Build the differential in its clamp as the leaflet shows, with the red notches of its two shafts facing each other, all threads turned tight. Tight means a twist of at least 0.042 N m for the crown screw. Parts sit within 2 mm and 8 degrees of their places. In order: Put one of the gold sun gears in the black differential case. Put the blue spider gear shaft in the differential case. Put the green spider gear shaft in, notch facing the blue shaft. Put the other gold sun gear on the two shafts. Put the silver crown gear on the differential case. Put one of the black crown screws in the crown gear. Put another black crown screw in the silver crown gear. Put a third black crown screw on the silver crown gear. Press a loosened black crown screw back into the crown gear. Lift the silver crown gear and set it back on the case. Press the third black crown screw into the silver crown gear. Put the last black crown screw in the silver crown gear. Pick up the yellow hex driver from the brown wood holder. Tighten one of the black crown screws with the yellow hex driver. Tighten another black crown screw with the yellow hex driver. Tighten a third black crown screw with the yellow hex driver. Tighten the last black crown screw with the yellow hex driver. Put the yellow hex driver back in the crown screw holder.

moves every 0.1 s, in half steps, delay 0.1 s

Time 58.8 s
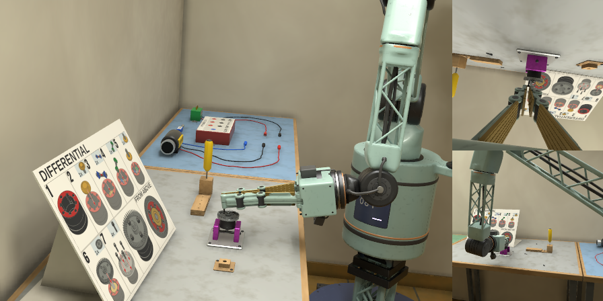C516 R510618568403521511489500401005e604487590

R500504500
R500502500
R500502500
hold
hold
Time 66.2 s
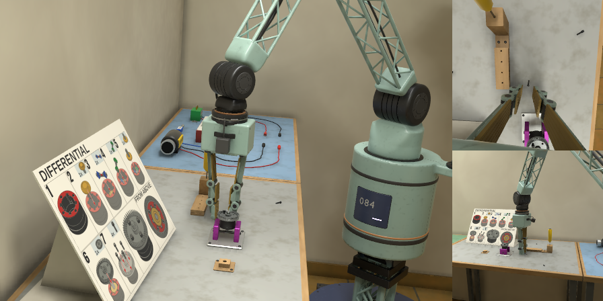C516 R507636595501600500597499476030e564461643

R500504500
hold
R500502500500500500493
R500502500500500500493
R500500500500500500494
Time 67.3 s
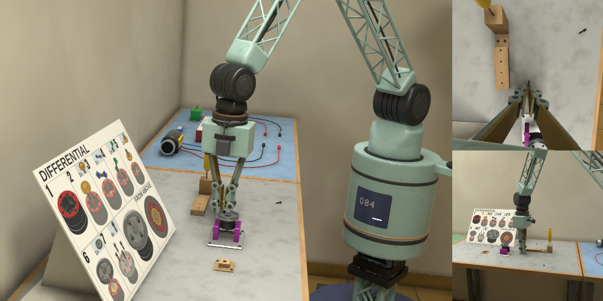C516 R507637595500600500597500476005e564461643

R500468500500498500500
R500444500
R500430498502494500500
R503438496506480501500
R503458492512464502500
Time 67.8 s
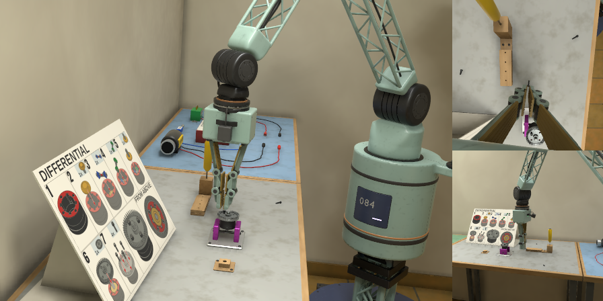C516 R507626595500600500598500478005e569455647

R504482488518448503500
R504492487520434503500
R505498485522430504500
R506498487524430502500
R507498485526430502500
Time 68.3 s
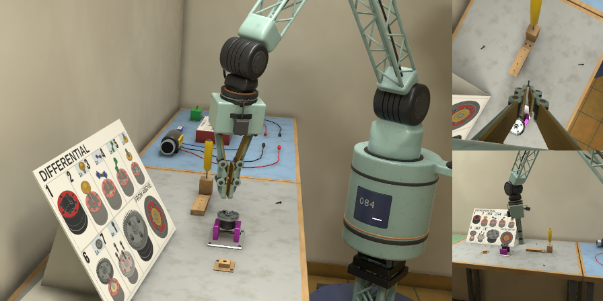C516 R508620592494599513596502529005e574455642

R505498485528430503500
R507496485530430501500
R506496487533432499500
R505496485533432499500
R505498485535434498500
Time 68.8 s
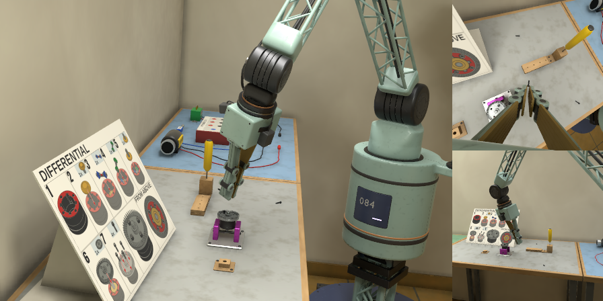C516 R509619588480593530557486581005e580459630

R507496485537436498500
R507496485539436496500
R507496485541438497500
R507498485543438497500
R506496487545440495500
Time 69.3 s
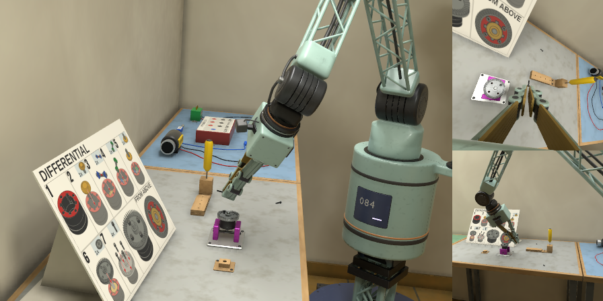C516 R511618584462582542499454589005e588464618

R506496487547442496500
R505496485549444496500
R505494483549444496500
R507496485552446494500
R507498485554448495500
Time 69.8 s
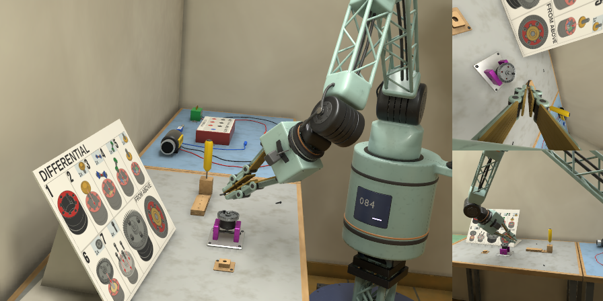C516 R512616580440564548455424547005e596471607

R505496485555450497500
R507496485557452497500
R507496485557454497500
R507494485557456497500
R505496485559458499500
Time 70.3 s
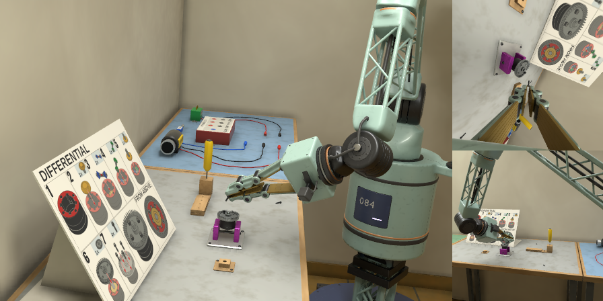C516 R514615576421544543444420478005e603478597

R507496485561460500500
R505496485561462502500
R507496485561462502500
R507498485561464502500
R507500485560466504500
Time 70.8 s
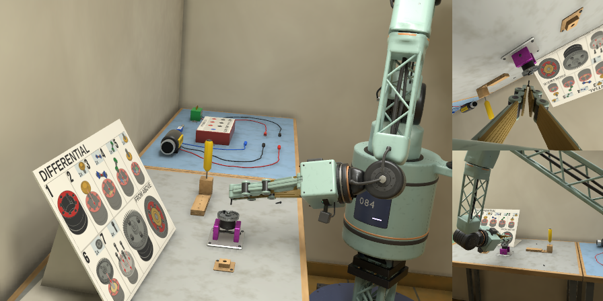C516 R515614571407524529462452421005e608485590

R505510485556470505500
R504514487550474506500
R504512490536482504500
R503504494520488501500
R500498498508494499500
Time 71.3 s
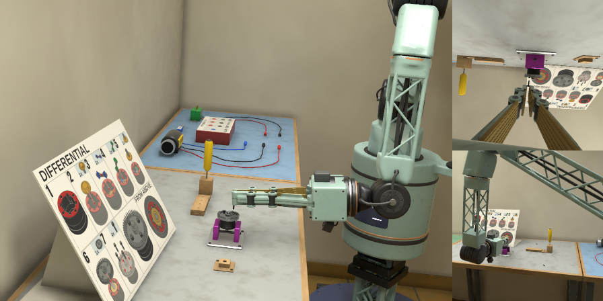C516 R517616567401511512487496401005e609492585

hold
R500500500500502500500
hold
hold
hold
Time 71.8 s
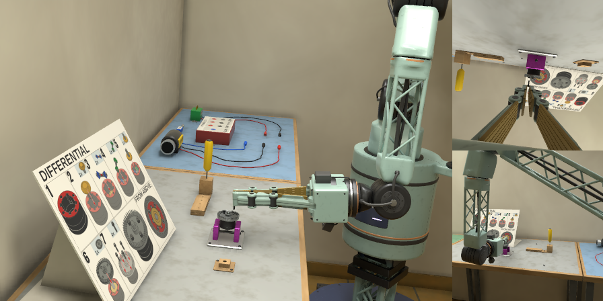C516 R517616567401511510490500401005e609492585

hold
R500506502
R498512502
R498514500
R500512500
R502508500
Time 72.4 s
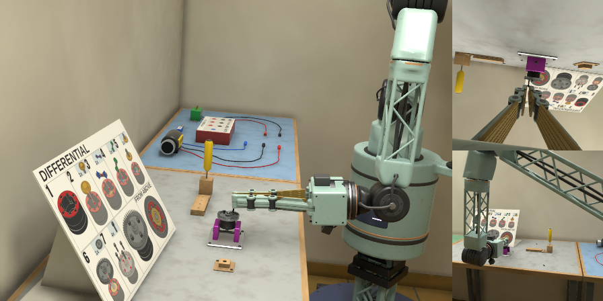C516 R516618567401510511489500401005e608494584

R500506500
R500506500
hold
hold
R500500500
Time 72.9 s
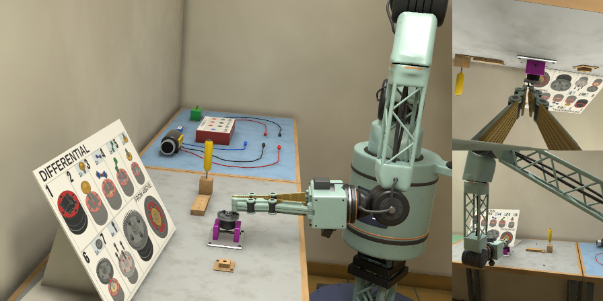C516 R517619567401510511489500401005e608495583

hold
hold
hold
R500504500
R500506500
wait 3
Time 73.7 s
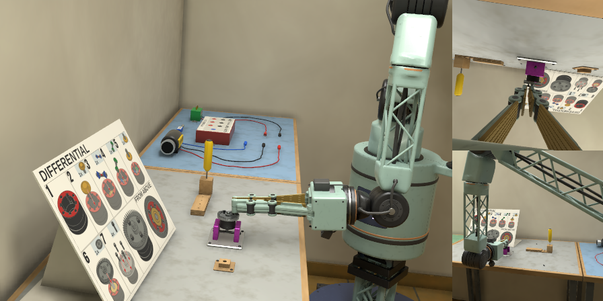C516 R517620567401510511489500401005e608496582

hold
hold
R500500500500498500510
R500500500500498500507
R500500500500500500500
hold
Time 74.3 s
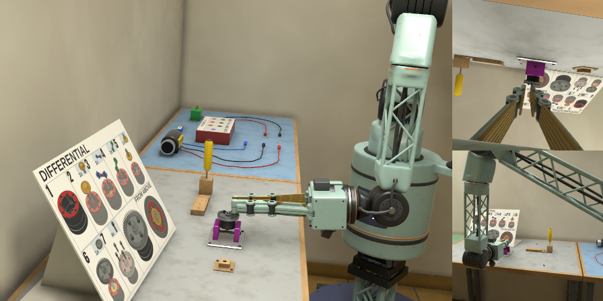C516 R517620567401510510490500400013e608496582

hold
hold
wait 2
R498486502500502500517
R493476505498504500500
R483482516493516495500
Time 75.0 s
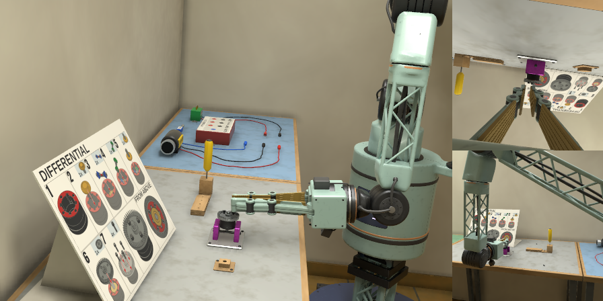C516 R516618567401510511489500401017e608495583

R470496525487528492500
R453502539478542486500
R443504550471552481500
R439504553463556478500
R439506553459556475500
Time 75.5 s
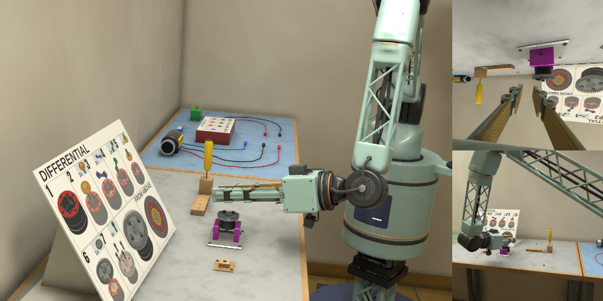C516 R505618577413526541454485413030e600490589

R436504554456554475500
R437504552454552474500
R437504552450552474500
R437504552449550476500
R439504553449548477500
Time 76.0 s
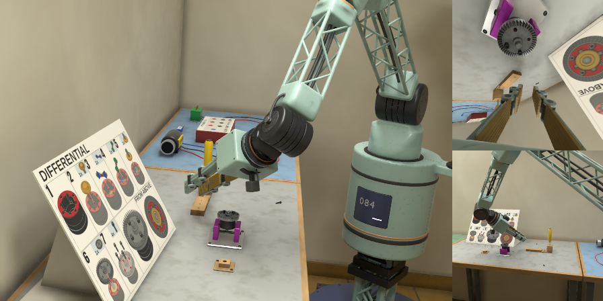C516 R488619592451565558414471459030e579480607

R439504551451546480500
R441502553450544482500
R441504551450544484500
R439506553450544486500
R437510552449546488500
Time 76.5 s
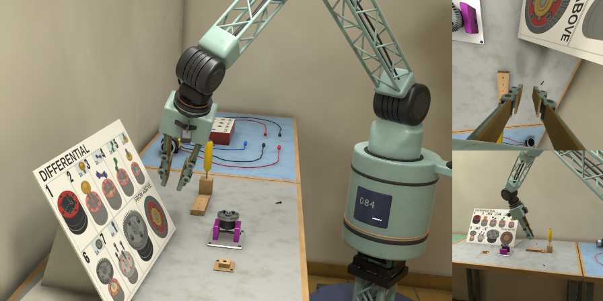C516 R472620605486592536403480512030e558473634

R441520551453544490500
R448530546457538493500
R462528534468528495500
R476512524480518499500
R490502511490510500500
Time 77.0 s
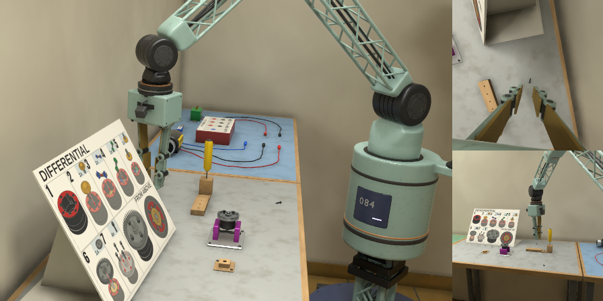C516 R457625617500600503413499549030e542471658

hold
hold
hold
hold
hold
hold
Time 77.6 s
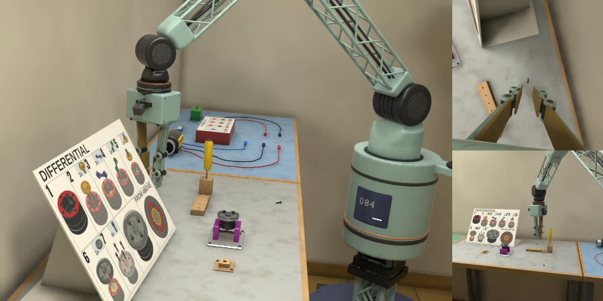C516 R457625618500600500414500552030e542470661

R500516500500500500484
R502534500
R500550500
R500550500
R500540502
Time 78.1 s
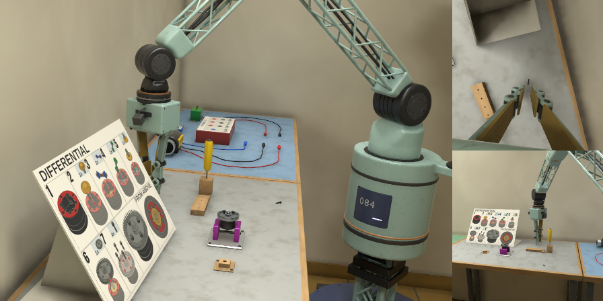C516 R457633618500600500414500552014e539474659

R500520500
R502504500
R502502500
hold
R500500500500500500486
